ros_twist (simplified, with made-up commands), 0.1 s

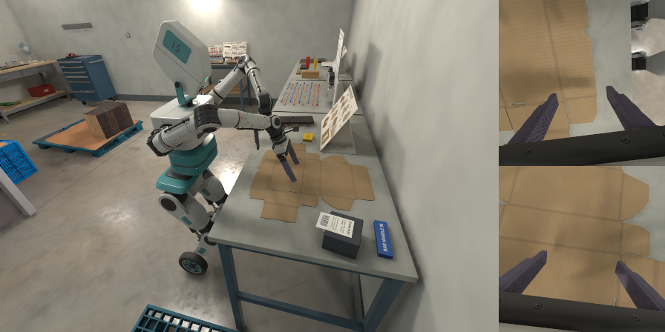R 603 -59 64, 42 2 -91, 3 -100 0, 128. L 430 107 75, 4 0 -100, -100 -3 -4, 90. Base. Camera 687 -944 699, -27 78 -57, 96 29 -6

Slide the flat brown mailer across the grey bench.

right_twist: {linear: {x: 0.005, y: -0.022, z: -0.146}, angular: {x: 0.00, y: 0.00, z: 0.00}}
right_gripper: {position: 0.128}
left_twist: {linear: {x: -0.197, y: -0.013, z: -0.066}, angular: {x: 0.00, y: 0.00, z: 0.00}}
left_gripper: {position: 0.090}
cmd_vel: {linear: {x: 0.000, y: 0.000}, angular: {z: 0.00}}
